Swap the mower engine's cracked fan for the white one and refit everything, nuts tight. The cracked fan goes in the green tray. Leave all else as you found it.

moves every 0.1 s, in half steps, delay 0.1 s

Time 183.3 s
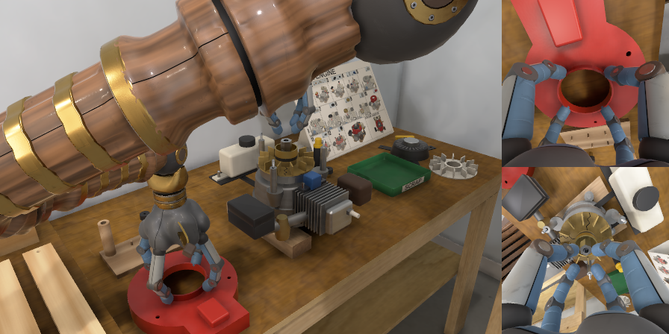C526 R514588480500600500568500573037t500472679i528500679m500528679r472500679e607474497 L455642413500600500463500407093t500556678i556500679m500444679r444500678e420543318

R504536499500490500500e491528504 L502496498t500501500i501500500m500499500r499500500
R502530500502496502500t500503500i497500500m500497500r502500500 L502494498t500502500i502500500m500498500r498500500
R502518498t500508500i491500500m500491500r508500500 L502476498t500508500i508500500m500492500r492500500
R504508499t500512500i488500500m500488500r512500500 L502454500t500509500i508500500m500491500r491500500
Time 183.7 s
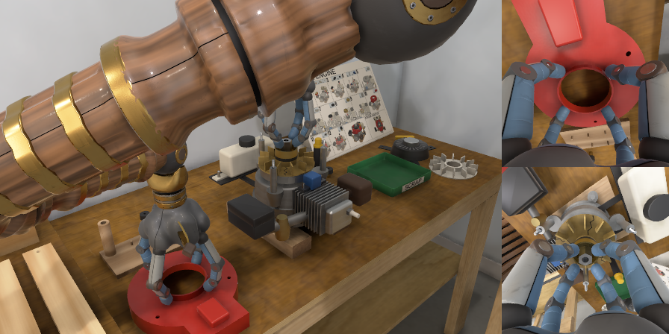C526 R514596481500600500562500579036t500472679i528500679m500528679r472500679e605479498 L455642413500600500463500407098t500559679i559500679m500441679r441500679e420543318

Rt500506500i494500499m500494499r506500500 L502434502t500506500m500494500r493500500
Rt500506496i489500494m500489494r510500494 L501422504500498500500t500496500i496500500m500504500r504500500
Rt500515489i476500484m500476484r523500484 L499416516500494500500t500489500i489500500m500512500r512500500e485460521
R502498498500494500500t500524483i465500474m500465474r534500475 L499412531498490500500t500488500i488500500m500512500
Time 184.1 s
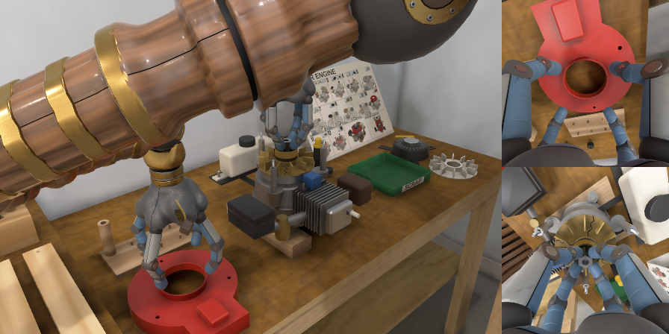C526 R514598480500600500562500579021t500480679i521500679m500521679r479500679e606480498 L455628413500600501463500407111t500565679i565500679m500435679r434500679e418537318

R502496498500462500500t500525484i465501475m500465475r534500476 L499408543498486500500t500488500i488500500m500512500r512500500
R502494498500426500500t500524485e500510502 L498406549500484500500t500488500i488500500m500512500r512500500
R504494499500412500500i468499477m504466476r534501476 L497406551500484500500t500492500i493500500m500507500r508500500
R507494497500408500500i469497478m507466476e503512503 L497406551500484500500t500493498i489500497m500511497r510500497e489458559
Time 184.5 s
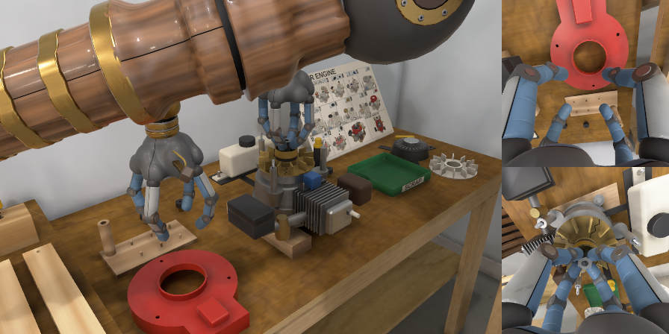C526 R513598481500600500537500593018t500481678i517502677m495519678r480498678e606481498 L454608422500600500473500404080t500549679i550500679m500450679r450500679e415529326

R506494499500408500500r535503476 L499412551500484500500t500499500i498500500m500502500r502500500e490456557
R504494499500408500500 L498418547500486500500t500497499i495500499m500505499r505500499
R504494499500408500500e503512503 L499436534500490500500t500488496i483500494m500517494r517500494
R502494498500410500500i467500476r534500476 L501456523500492500500t500501500i500500501m500500501r499500500
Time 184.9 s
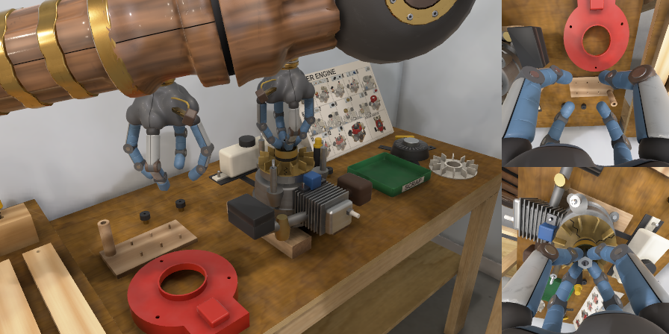C526 R514598480500600500468500595018t500481677i519499678m499519678r481501677e607484499 L453589433500600500484500401068t500544678i543500678m500457678r456500678e412519337

R502494498500410500500e502510502 L502478511t500493498i489500497m500511497r510500497
R502494498500410502500 Lt500505503i509500504m500491504r492500504
R502494498500410500500i466501476r533498476e502512502
R502494498500410500500e494504499
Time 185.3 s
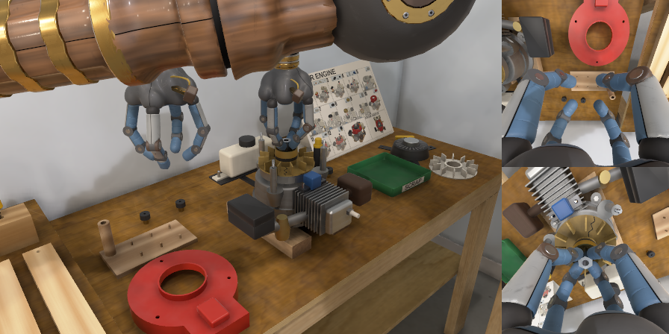C526 R514598480500600500415500552018t500481677i519499678m500519678r481501677e608486500 L452583436500600500488500401053t500538677i534500676m500466676r465500676e412516340

R502494498500410500500
R502494498502410500500e502512502 Li501500500m500499500
R502494498502410500500e502510502
R502494498500410500500e500510502
